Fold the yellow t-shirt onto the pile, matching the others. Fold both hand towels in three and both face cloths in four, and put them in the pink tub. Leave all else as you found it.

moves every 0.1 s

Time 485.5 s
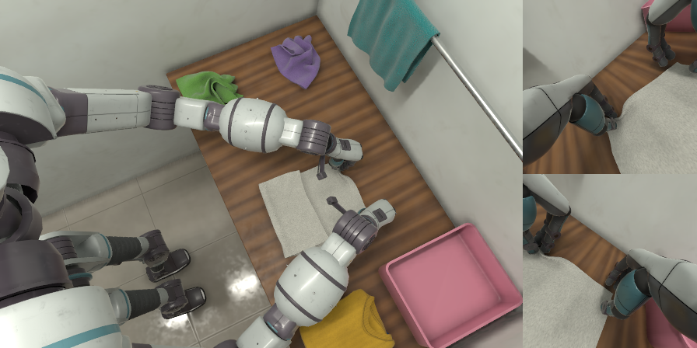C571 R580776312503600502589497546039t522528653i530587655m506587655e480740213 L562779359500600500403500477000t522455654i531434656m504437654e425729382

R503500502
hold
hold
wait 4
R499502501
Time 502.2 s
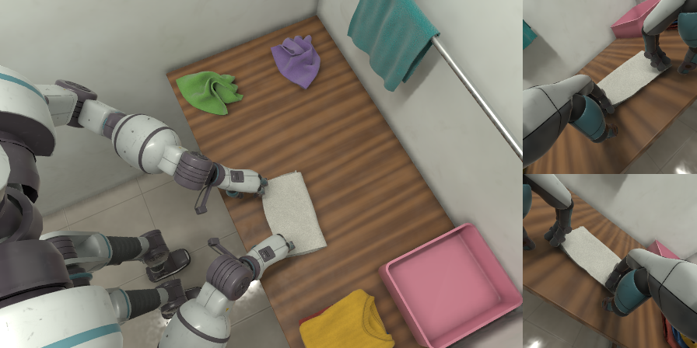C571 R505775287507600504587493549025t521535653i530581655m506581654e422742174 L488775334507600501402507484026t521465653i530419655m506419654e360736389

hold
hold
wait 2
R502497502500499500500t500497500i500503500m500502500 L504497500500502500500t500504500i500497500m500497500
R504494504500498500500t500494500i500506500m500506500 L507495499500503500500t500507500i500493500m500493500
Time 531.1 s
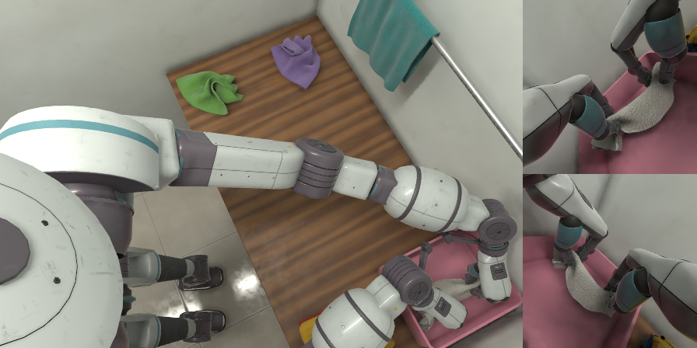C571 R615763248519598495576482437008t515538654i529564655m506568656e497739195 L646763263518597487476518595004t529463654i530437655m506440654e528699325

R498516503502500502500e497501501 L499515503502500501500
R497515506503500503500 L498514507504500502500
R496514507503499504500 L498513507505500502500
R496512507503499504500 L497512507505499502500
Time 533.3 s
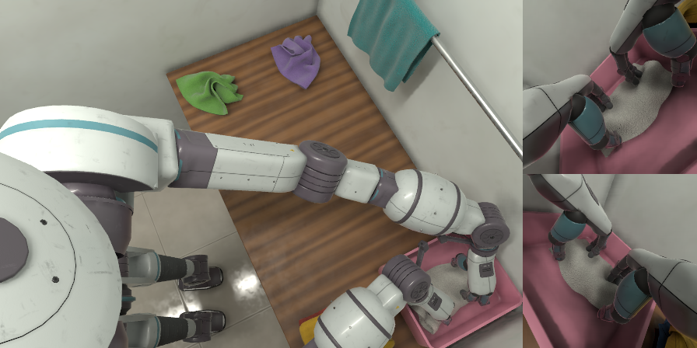C571 R612776254507600505578497437071t522511654i530603655m506602654e498738196 L643775269512599501476502597070t521489653i530401655m506396655e529698323

Rt500499499i499513496m500514498 Lt500501500i500481496m501492498
R500501499t499502500i500499500m500509499 Lm500502501
Ri501493503m500504501 Lt501496500i500501501m499501502
Ri501492503m500500502 Lt501489500i500515503m499503502
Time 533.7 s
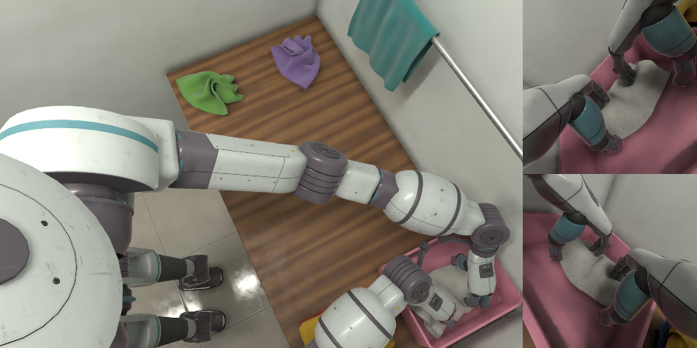C571 R612776254507600505578498437082t521510653i530610653m506615652e498738196 L643776269513599501476502597083t521490653i529385651m507390654e529698323

Ri500495502m500497502 Lt501482499i500522502m499505500
Ri500496500m500495501 Lt501481499i500520501m500507500
Ri500497500m500494501 Lt499508500i501498501m500504500
Rm499494500 Li501490501m500500501
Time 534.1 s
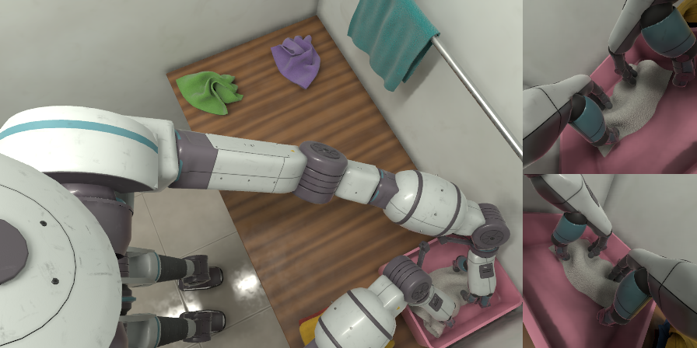C571 R612776254507600505578498437077t521511653i530605655m506612654e498738196 L643776269513599501476502597053t522473653i529405654m506395654e529698323

Rm499495500 Li501488501
Rm500495500 Li500492500m500499500
Ri500501500
hold
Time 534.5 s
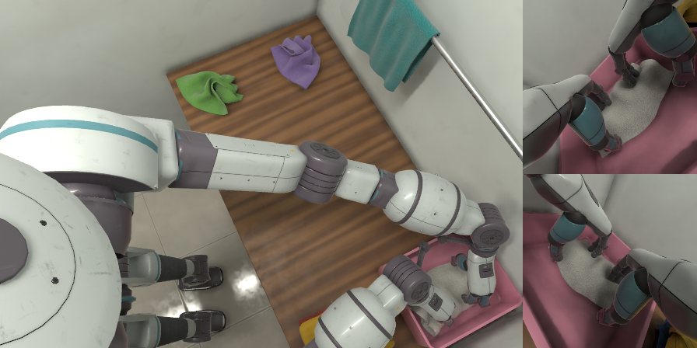C571 R612776254507600505578497437074t521511653i530604655m505606654e498738196 L643776269513599501476502597075t521489653i530393655m506394655e529698323

Rm500498501
Lm500501500
Li500499500
hold
Li501500500
Li500501500
Rm500499500 Lm500501500
Li500501500
Rm500499499
Li500501500
R500501500 L500500500i500502500
R500493500 L500493500
R500485500 L500485500
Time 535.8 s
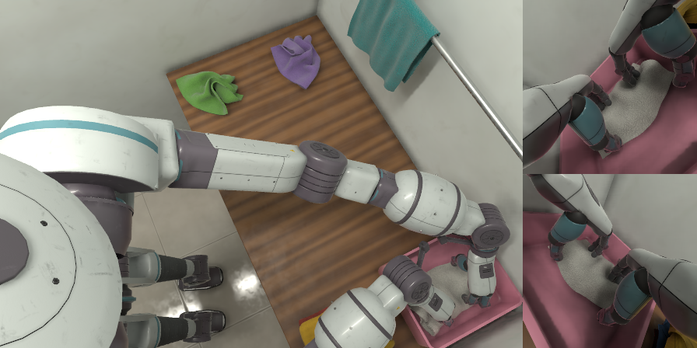C571 R612775254507600505578498437074t521511653i530605655m506605654e498738195 L643775269512599501476502597075t521490653i530395655m506395655e529698324

R500478501 L500479501i501501500
R500477500m500501500 L500477501
R500476500 L499477500i500499500e502494513
R500476500 L500477499i499500500
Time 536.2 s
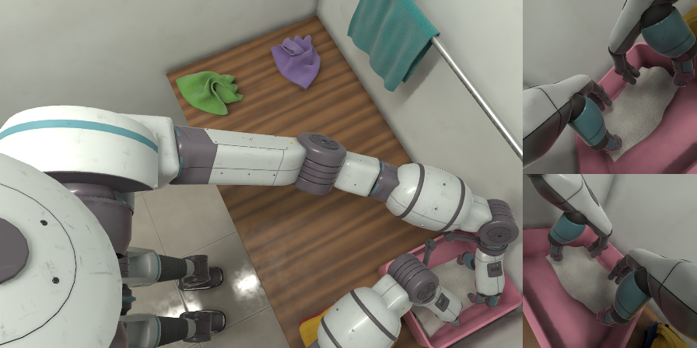C571 R612767254507600506578498437074t521511653i530605655m506605654e500737196 L643766269513599501476502597074t521490653i530395655m506395655e529696329

R500478500e509495499 L500478500
R500481500 L500481499
R500489500 L500489501
L500497500
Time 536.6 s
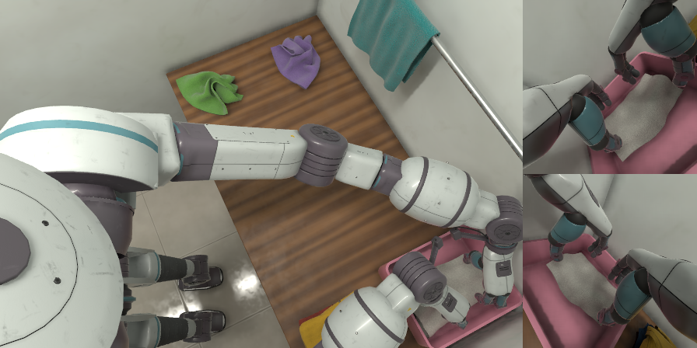C571 R612757254507600506578498437074t521511653i530605655m506605654e503736195 L643757269513599501476502597074t521490653i529395655m506395655e529694332

hold
hold
R502504497t500502500i500498500m500499500 L502504498500499500500t501498500i500502500m500502500
R502508494500499501500t500506500i500494500m500495500 L502509495t501494500i500505500m500505500
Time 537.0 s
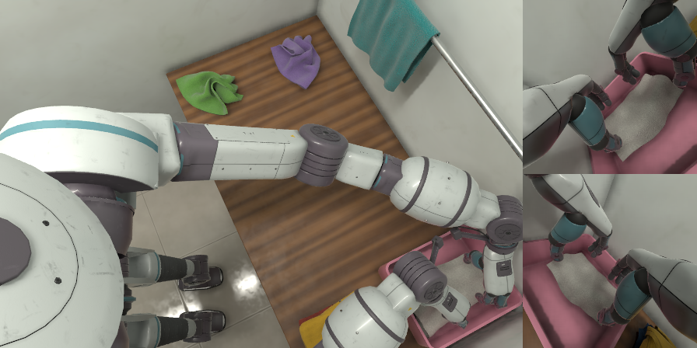C571 R613758254507600506578498437074t521511653i530605655m506605654e503736195 L643758269513599501476502597074t521490653i529395655m506395655e530694332

R502511493t500509500i500491500m500492500 L503512493501499499500t500491500i500508500m500508500
R503511493500500501500t500510500i500495500m500490500 L503512493t500489500i500505500m500505500
R502513494500500501500t500504500i500495500m500496500 L503512494t500496500i500505500m500505500
R502514494500499501500t500503500i500496500m500496500 L502513495501499500500t500497500i500505500m500505500
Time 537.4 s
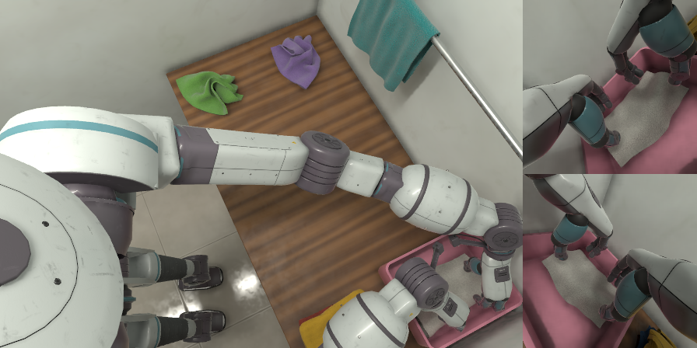C571 R613762251506600505578499438056t521520653i530597655m506596654e502736194 L644762266513599502475501597058t521480653i529402655m506402655e530695327

R501515495t500501500i500498500m500500501 L502514496t500501500i500501500m500501500
R501515496t501511499i500493499m500496500 L502514496501500499500t500492499i500505499m500502499
R501515497t500501500i500499500m500499500 L501515497t500500501i500501500m500501500
R501514497500500501500t500505500i500495500m500497500 L501515498t500499500i500502500
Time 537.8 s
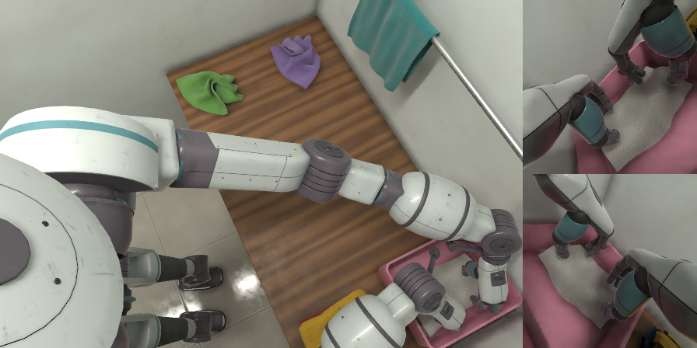C571 R614769249505600505579500439045t522527653i530591654m506593654e500737193 L645769265514599503474500597049t521476653i529407654m506406654e531695323

R501513498t499496500i500502500m500501500e499500497 L501514498t501491499i500507500m500505500
R501513499m500501500e499500497 L501513498501500500500t500500499i501500500m500501500
R501513499t500497500i500503500m500501500 L501512499t500502500
R500512500 L500511499i500496500m500498500
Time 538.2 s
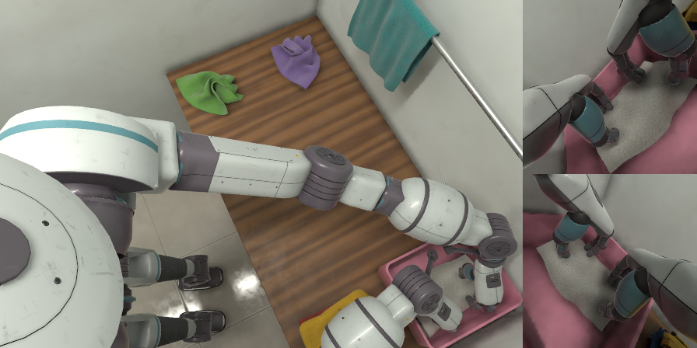C571 R614774248504600505579500439050t521523653i530593654m506594654e500737192 L646774264514599504474500597047t521475653i530408654m506408654e531695318

L500507500i500498500
hold
R500501500 L500502501
hold
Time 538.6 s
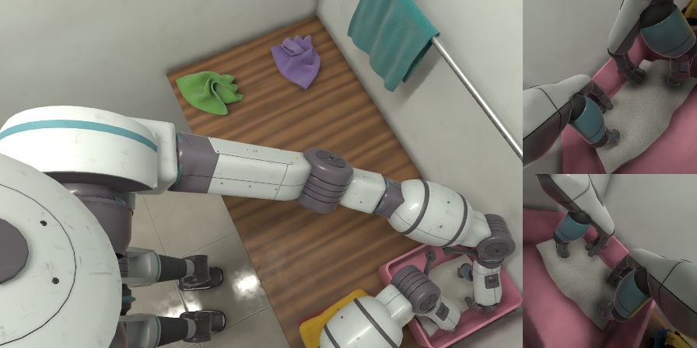C571 R614776249504600505579500439050t521523653i530593654m506593654e499737193 L646776264514599504474500597049t521477653i530407654m506407654e531695317

Li500498501
hold
R500501500501500501500 L500502501501499501500
R501502500501500502500 L500503501502499502500
R501502500501500503500 L501503501503500502500
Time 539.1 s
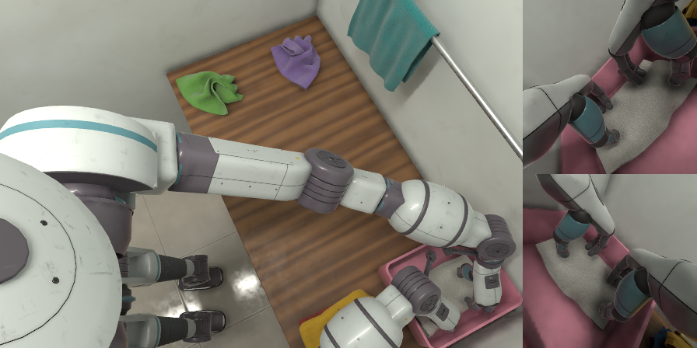C571 R614776249503600506579502439050t521523653i530593654m506594654e499737193 L646776264513599505473498596050t521477653i530407655m506407654e532695316

R501502500502500504500 L501504501504500502500t500502501i500499500
R501502500m500499501 L500504501503499502500
R501502500501500502500i500499501
Lt501501500i500499500
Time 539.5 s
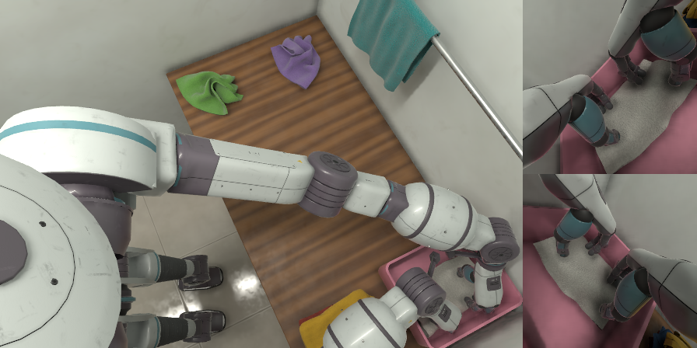C571 R614776248499600508579505439050t521523653i530593655m506593655e500737194 L646776264511599508473495596051t521478654i530406655m506407654e533693314

hold
R500503501
Rt500503501i500495500m500496500 Lt500496500i500504500m500503500
Rt500505500i500493499m500494499 Lt500494500i500505500m500505500
R500503501i500492499m500494500
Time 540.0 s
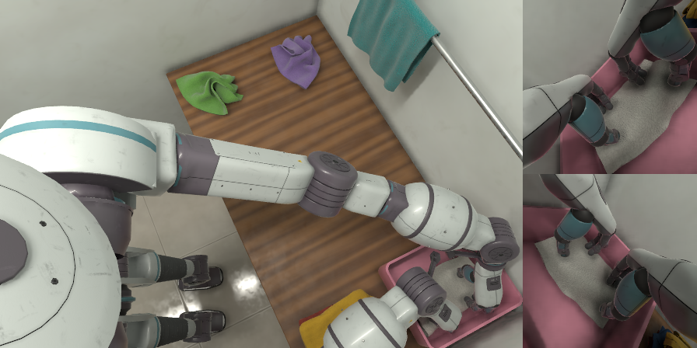C571 R614776249499600507579505439044t522525654i530590655m506590654e500737194 L645776264510599508473495596046t521476654i530408655m506409654e533693314

Rt500505500i500493500m500495500 Lt500495500i500505500m500505500
Rt500504500i500495500m500496500 Lt500495500i500505500m500505500
Rt500504500i500494500m500496500 Lt500495500i500505500m500505500
Rt500505500i500493500m500496501 Lt500494500i500505500m500505500
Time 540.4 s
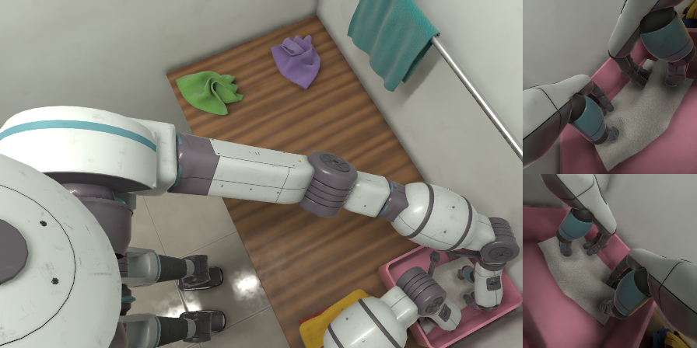C571 R614776249499600508579505439034t522529653i530584655m506584654e500737194 L645776264510599508473495596036t521471654i530413655m506415655e533693314

Rt500505500i500493500m500496501 Lt500494499i500505500m500505500
Rt500505500i500492499m500495500 Lt500494499i500505500m500505500
Rt500506500i500491499m500494500 Lt500494500i500505500m500505500
Rt500506500i500491499m500494500 Li500505500m500505500
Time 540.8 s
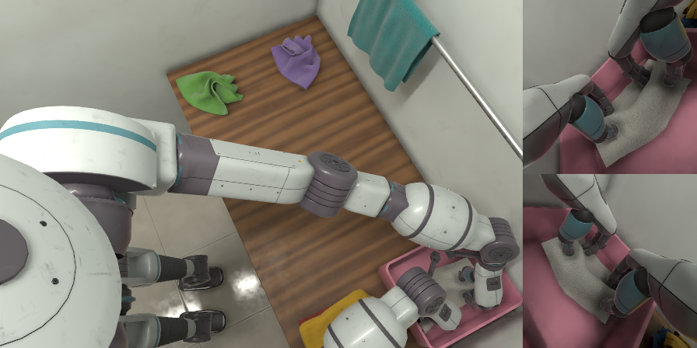C571 R614776249499600508579505439025t522533654i530578655m506580655e501737194 L645776264510599508473495596026t521465653i530418655m506420655e533693314

Rt500507499i500497499m500495500 Lt501495500i500505500m500506500
Rt500502499m500494499 Lt501493500i500505500m500506500
Rt500508498i499493498m500497499 L501504502i500506500m500506500
Rt501519495i499484496m500494497 Lt500493499i500506500m500507499
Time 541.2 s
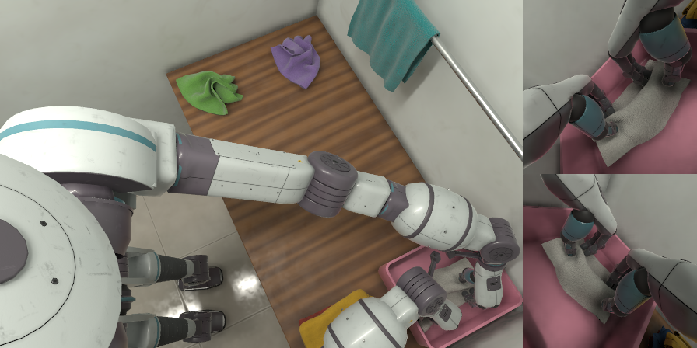C571 R614776249499600508579506439022t522534654i530576655m506577655e501737194 L645776264510599508473495596017t521462654i530423655m506425655e533693314

Rt503531490i499478492m500490495 Lt500491499i500507500m500507499
Rt503533488i499477491m500489495 Lt500496499i500507499m500507499
Ri499478491 Li500502499m500507499
Lt501490497i500507498m500504498
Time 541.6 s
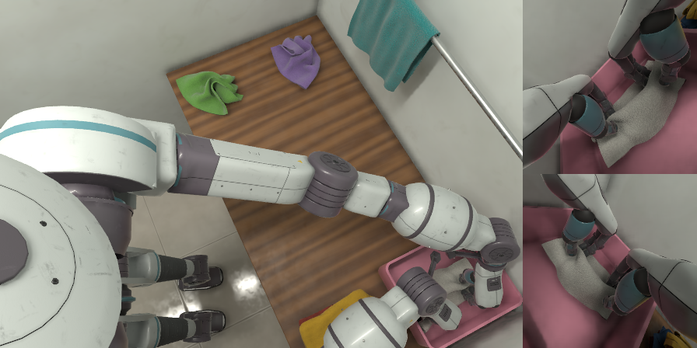C571 R614776249499600508579506439012t521541652i530573655m505575654e501737194 L645776264510599508473495596012t521461654i530427655m506430656e533693314

Lt502478493i499514495m500506496
Ri498478491m501490496 Lt503467488i499521492m501509494
Lt504465486i499522491m501511494
hold
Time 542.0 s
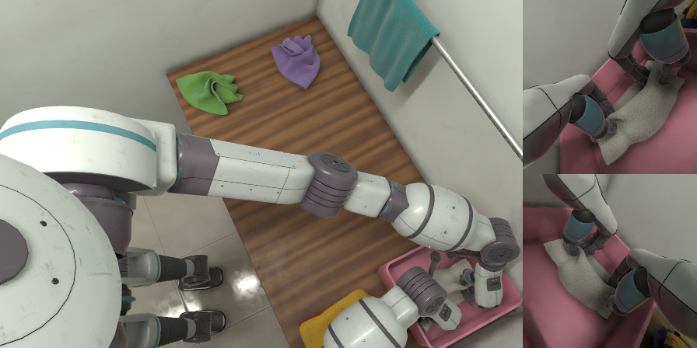C571 R614776249499600508579506439012t521541652i529573655m506575654e501737194 L645776264510599508473495596006t522457653i530430655m506431654e533693314

Rt504529489i500477491 L500504503
R499503501 L500504504
hold
R499503501m501490496
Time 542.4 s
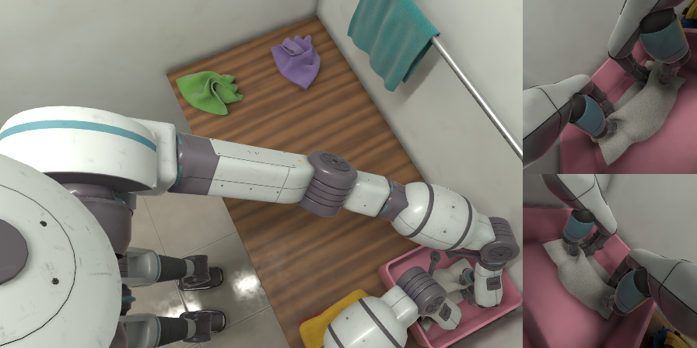C571 R614776249499600508579506439012t520541652i528573655m506574654e501737194 L645776264510599508473495596006t522456653i531430655m506431654e533693315

L500504503
R499502501
L500504504
R499503502
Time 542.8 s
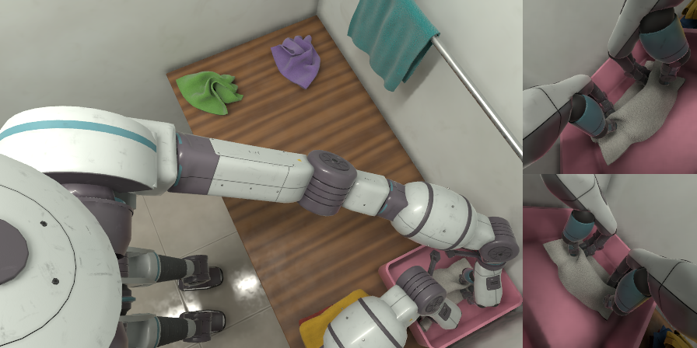C571 R614776249499600508579506439012t520541652i528572655m506574654e501737194 L645776264510599508473495596006t522456653i531430655m506431654e533693315

L500504504
hold
R499502501 L500504504
R498502502
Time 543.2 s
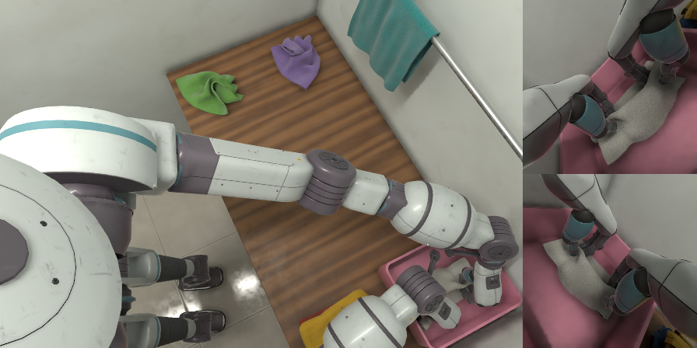C571 R614776250499600508579506439012t520541652i528572655m506574654e501737194 L645776265510599508473495596006t522456653i531430655m506431654e532694316

L500503504
L500503504
R499503501
hold
L500504503
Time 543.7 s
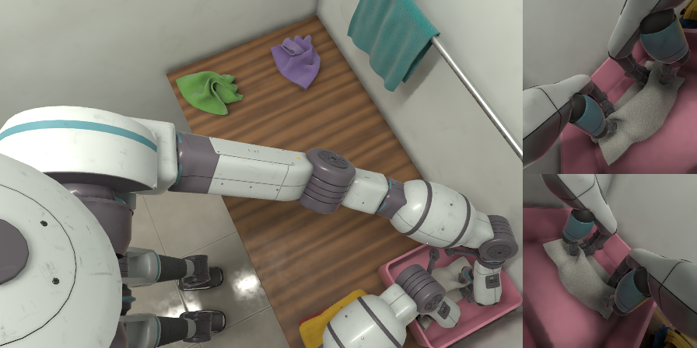C571 R614776250499600508579506439012t520541652i528572655m506574654e500737195 L645775265510599508473495596006t522456653i531430655m506431654e532694317

R499502501
hold
hold
hold
R499497501 L500498503
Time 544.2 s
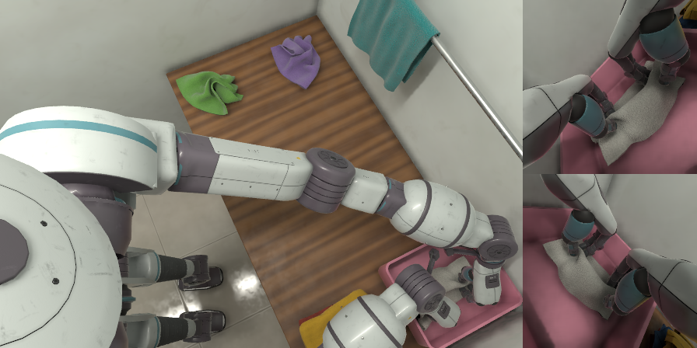C571 R614776250499600508579506439012t520541652i528572655m506574654e500737195 L645775265510599508473495596006t522456653i531430655m506431654e532694317

R498492502500500500500 L499493504501500499500
R498488503 L499489505
R498487503500500499500m500490496 L498487504500500499500
R499485503 L498486504
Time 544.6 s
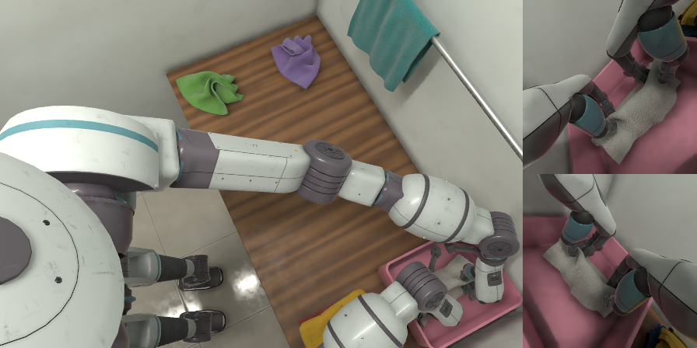C571 R613771252500600508579505439012t520541652i528572655m506574654e501737195 L644770267512599509473495596005t522456653i531430655m506431654e531695322

R498486503 L497486503
R498486504e504497499 L498485504e499497515
R497486505e504497499 L498485505e499497515
R497485505e504497501 L498485505e498498513
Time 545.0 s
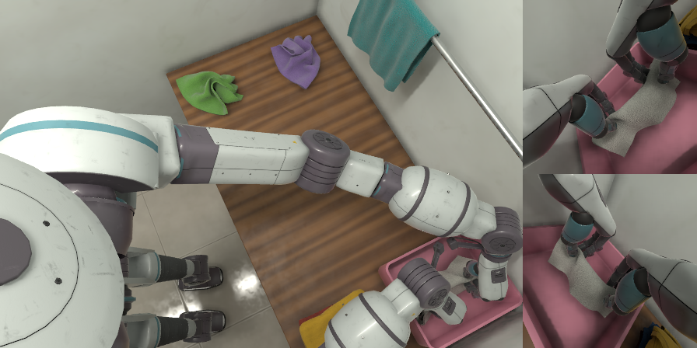C571 R612764253500600508579505439012t520541652i528572655m506574654e502736195 L643764268512599509473495596005t522456653i531430655m506431654e530695328

R497485506e503497503 L497486506e498498512
R497485506501500500500 L497485506
R497485507 L497485506500500500500
R497486506500499501500 L496487507
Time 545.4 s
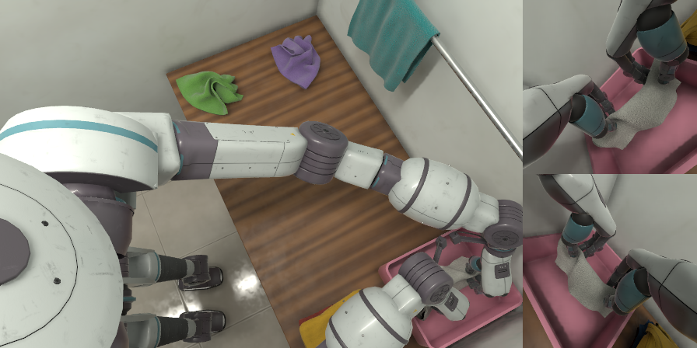C571 R611758256500600509579505439012t520541652i528572655m506574654e504735197 L642757271512599509473495596005t522456653i531430655m506431654e529694333

R497486506i501477491 L496487507
R497488507500500501500 L497488507
R496489507t504530489 L497489507501500501500
R496489507m500489496 L497489507
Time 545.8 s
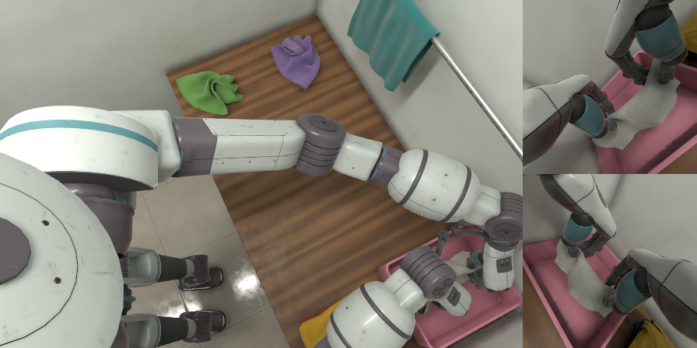C571 R610753258499600509579506439011t522541653i532571655m506574654e505734199 L641753274512599509473494596005t522456653i531430655m506431654e529693338

R497490506 L497490506501500500500
R498494504500500501500 L498494504
Rt503531488
Ri497477490
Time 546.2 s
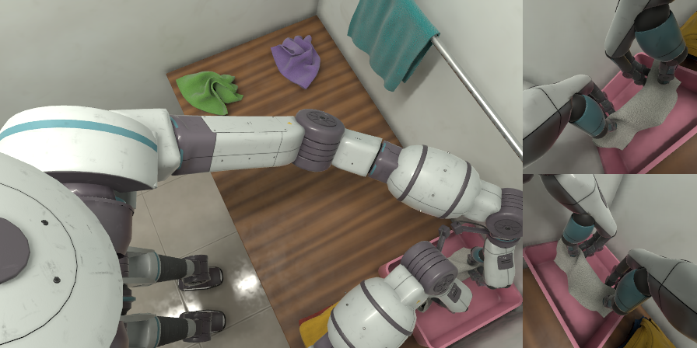C571 R609750260499600509579507439011t522540653i532571655m505573654e506733200 L640750275512599510473493596005t522456653i531430655m506431654e528693340

hold
Rm501489495
Rt503532488i495478491
hold
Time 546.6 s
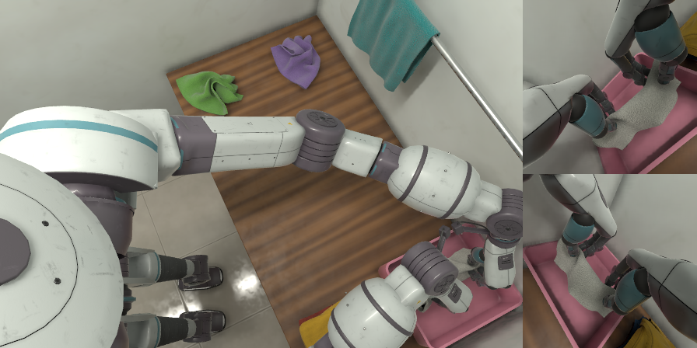C571 R609750260499600509579507439011t521540653i531571655m506573654e506733200 L640750275512599510473493596005t522456653i531430655m506431654e528693340

hold
hold
Ri499477490
hold
hold
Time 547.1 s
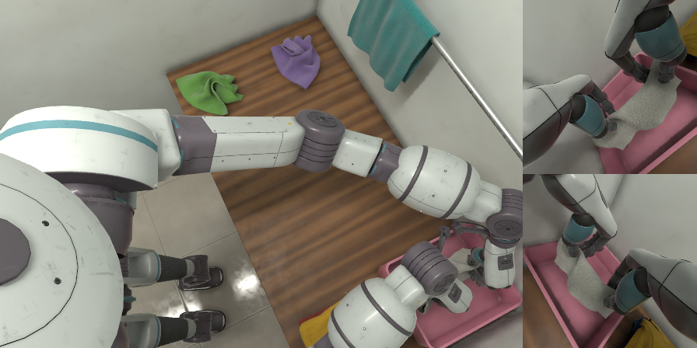C571 R609750260499600509579507439011t518540653i525570655m506573654e506733200 L640750275512599510473493596005t522456653i531430655m506431654e528693340

hold
R498505502501499500500 L499505503500501500500
R497509504 L499509506
R496512504 L499512506500502500500
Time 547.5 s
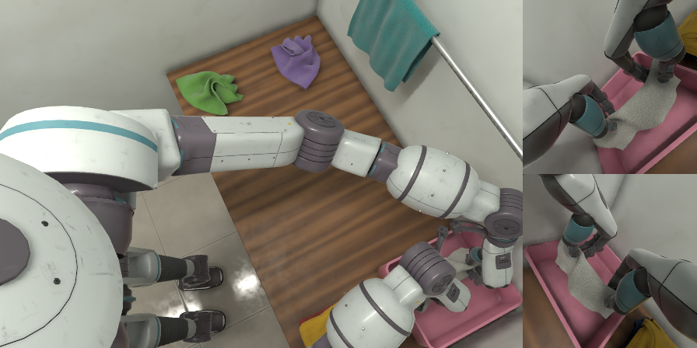C571 R609752261499599510580507440011t518540653i524570655m506572654e505734200 L639752276512599510474493596005t522456653i531430655m506431654e528694341

R497511504501499499500 L500510505
R497512502 L500511503500501500500
R498512500 L500511503500501500500
R498512500 L500511502
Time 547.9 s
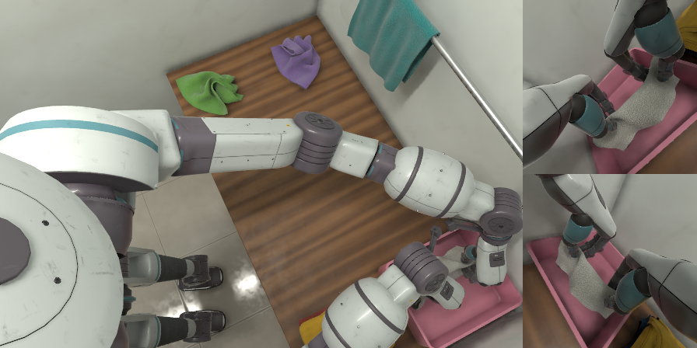C571 R608756262500599511580507441011t518540653i524570655m506572654e503736200 L639756277512599510476493597005t522456653i531430655m506431654e527695340

R499512500t507533488e497501496 L501511501
R499512498 L502512499
R501512495 L503511497
R502513493m501489496 L504511494
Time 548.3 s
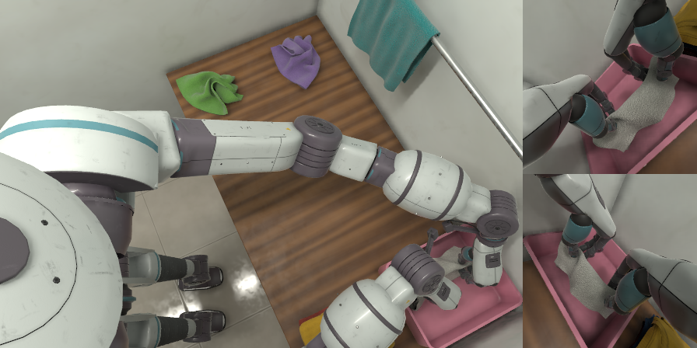C571 R608761262500599511580506441011t518540653i524570655m506572654e502736199 L639761277512599509476494597005t523456653i531430655m506431654e527696337

R503512491 L505511492
R503510490 L505509491
R503509490 L505508492
R504508489 L506506490
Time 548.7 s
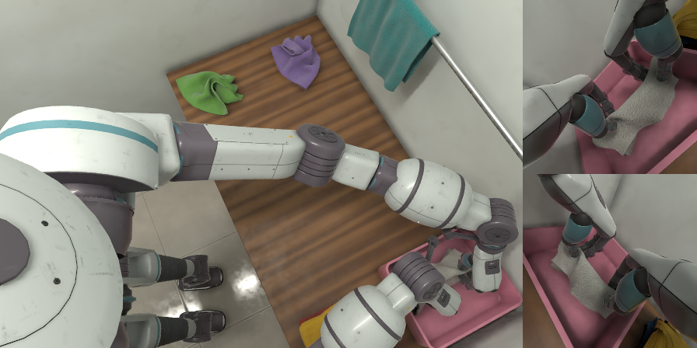C571 R610765258500599511580507441011t518540653i525570655m506572655e501737197 L641765274512599510476493597005t523456653i531430655m506431654e528696332

R504506488499500499500 L507505489499501499500
R505506486499500498500 L507504488498501499500
R505506487499500498500m500489495 L507504488498500499500
R505506487498500498500i504476491 L507504489498500499500
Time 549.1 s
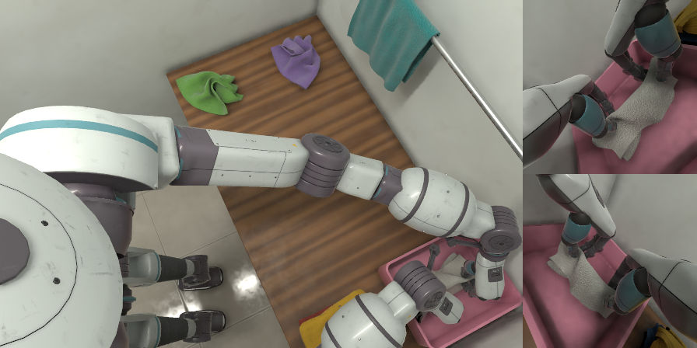C571 R613768253502599510580504441011t518540653i525570655m506572655e500737194 L643767268512599507477496597005t523456653i531430655m506431654e530695325

R505505487498500498500 L507504488497500499500
R505505486498501497500 L507505489496500499500
R504505487497501496500t507534487i504476490e498500489 L507505488496501498500
R503506490497500497500 L505505492497501498500
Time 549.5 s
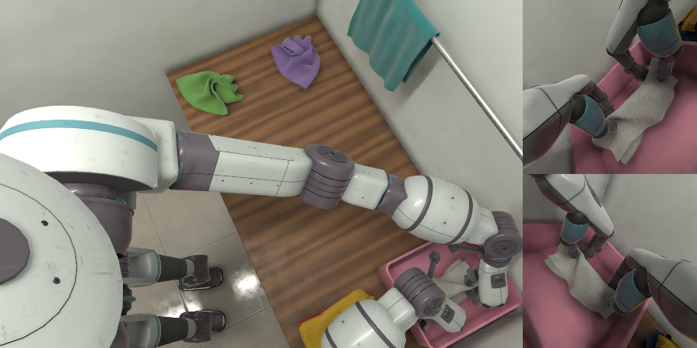C571 R615770247506600506580499440011t518540653i524570655m505572655e500737191 L646769263514599502477501597005t523456653i531430655m506431654e532694318

R501506494498500498500 L503505495497500499500
R499508499 L501507501
R497510503 L499510505
R497510506 L498510507
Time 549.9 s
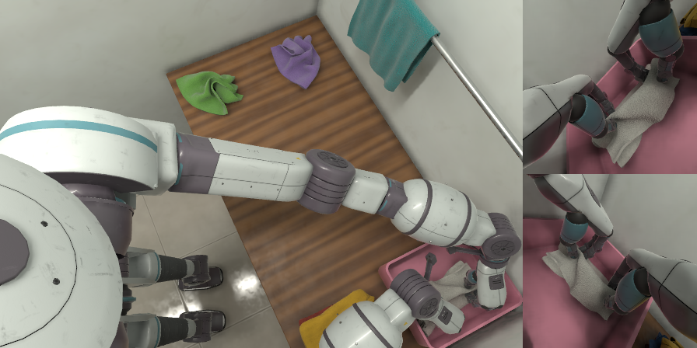C571 R615773247508600505580496440011t518540653i525570655m505572655e499737190 L646772262514599499478504597005t523456653i531430655m506431654e532694316

R496509506501500501500 L498508508501500500500
R496508507501500502500 L498507508503500500500
R496507507502500502500 L497506508503500500500
R496505505 L498504506
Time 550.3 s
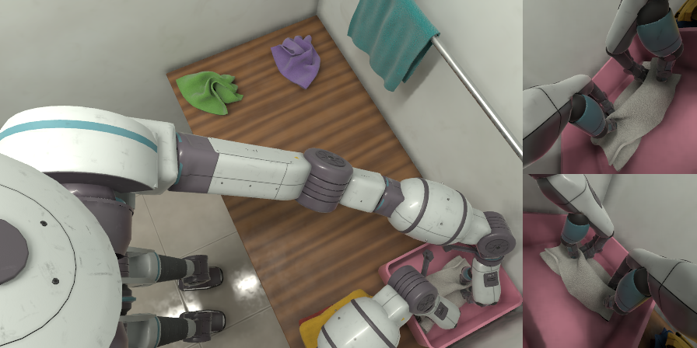C571 R614775249506600506580499440010t518540653i525570655m505572654e498738192 L645775264514599502478501597005t523456653i531430655m506431654e531696318

L500502504501499501500
R499503501500500501500m501489495 L501502502
hold
hold
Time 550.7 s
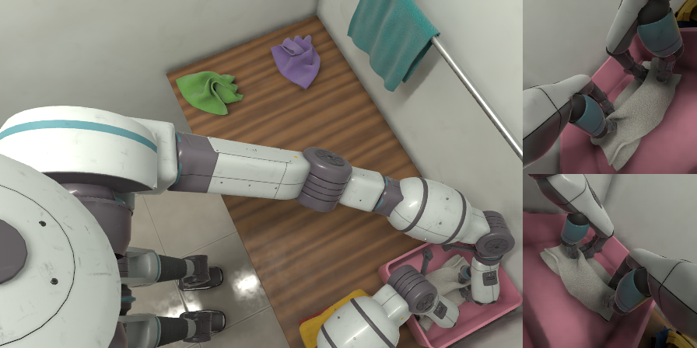C571 R614775250506600507580499440010t518540653i525570655m506572654e498738192 L645775265513599503477500597005t523456653i531430655m506431654e531696318

hold
R499504501t506530489i504480491m501492496 L501502502500500500500t502473489i498517493m500507496
R499504501499500500500t504510496i504497497m500505499 L501502502499501500500t500493496i498500498m500493499
R499504501498500500500t503487500i504516500m500519500 Lt499517500i499482500m500478500
R499504501498500500500t502478500i502520500m500517500 L501502502498500501500t499526501i499475500m500481500
